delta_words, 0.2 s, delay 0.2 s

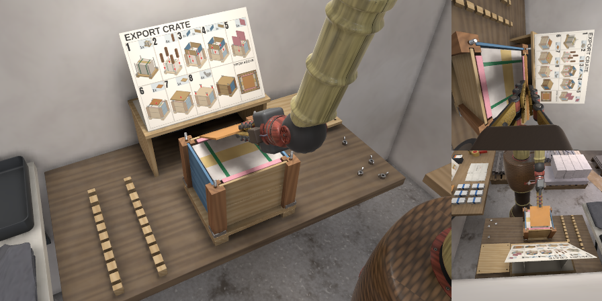R 35 585 726, -35 58 74, -24 -82 52, 4. Base. Camera 917, -2 67 74, 100 3 0

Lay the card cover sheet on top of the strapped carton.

R down 8 near 1 tipaway 0 close 4 B500500500
